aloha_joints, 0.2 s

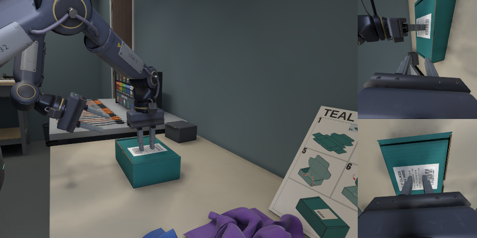R joints -17 59 7 69 -30 61 -52, 574 -17 88, 5 0 -100, -100 2 -5, 26. L joints -16 42 18 140 40 -75 52, 450 65 159, 91 -3 -40, -40 13 -91, 40. Torso joints 510. Base. Camera 321 -686 350, 47 85 -23, 88 -47 4
[-0.282, 0.738, 0.313, 2.435, 0.695, -1.307, 0.902, 0.36, -0.303, 1.029, 0.115, 1.202, -0.519, 1.058, -0.906, 0.24, 0.510, 0.000, 0.000, 0.000]

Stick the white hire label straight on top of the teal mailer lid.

[-0.207, 0.573, 0.293, 2.448, 0.703, -1.098, 0.777, 0.36, -0.298, 1.034, 0.122, 1.182, -0.508, 1.084, -0.919, 0.60, 0.509, 0.000, 0.000, 0.000]
